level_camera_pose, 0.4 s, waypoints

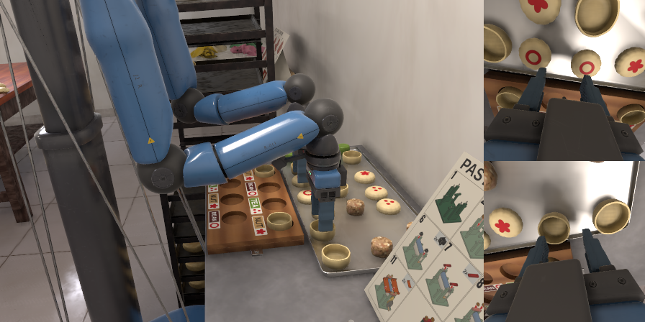R 138 480 765, -1 100 0, 6 0 -100, 56. L 121 480 987, 0 100 1, 6 1 -100, 55. Base. Camera 544, -3 40 91, 100 7 0
R534620441499600500506500400056 L530620497500600501506501400055 B500500500

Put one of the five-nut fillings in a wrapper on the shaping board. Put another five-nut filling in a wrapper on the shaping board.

R549620434500600500506500400053 L545620482500600500506500400052
